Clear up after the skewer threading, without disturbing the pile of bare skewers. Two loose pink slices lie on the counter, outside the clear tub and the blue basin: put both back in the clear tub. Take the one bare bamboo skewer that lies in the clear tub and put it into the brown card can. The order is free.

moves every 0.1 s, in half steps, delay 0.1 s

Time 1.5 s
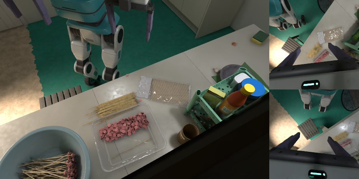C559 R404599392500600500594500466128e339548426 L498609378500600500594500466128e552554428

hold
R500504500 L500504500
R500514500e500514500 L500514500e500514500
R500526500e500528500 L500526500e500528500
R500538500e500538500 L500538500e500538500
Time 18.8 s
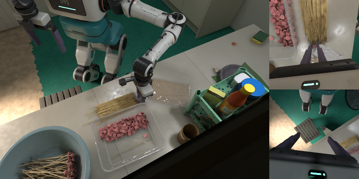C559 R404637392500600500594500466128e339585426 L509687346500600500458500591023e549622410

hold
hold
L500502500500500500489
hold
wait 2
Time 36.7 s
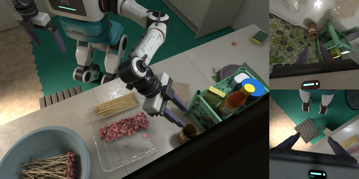C559 R404637392500600500594500466128e339585426 L544634300565572476535500594050e524604385

hold
hold
hold
hold
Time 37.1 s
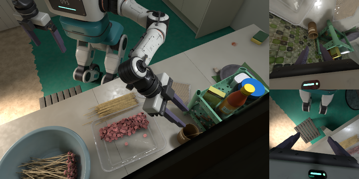C559 R404637392500600500594500466128e339585426 L544634300565572476534500594050e524604385

hold
hold
hold
hold
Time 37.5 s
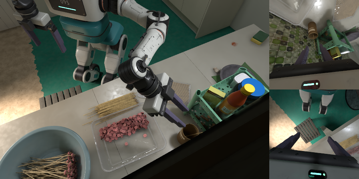C559 R404637392500600500594500466128e339585426 L544634300565572476534500594050e524604385

done
